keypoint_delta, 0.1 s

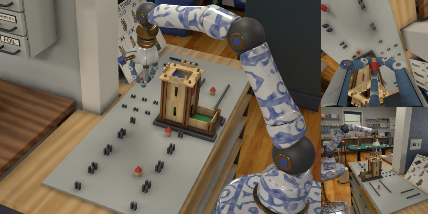R -25 764 1266, -4 99 12, -13 -13 98, 14, tips 0 -16 146, 11 7 146, -14 8 145. Base. Camera 991, 2 57 82, 100 -4 0

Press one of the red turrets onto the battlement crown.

R537479532502500496509499506t500524485i472481476m530483476 B500500500
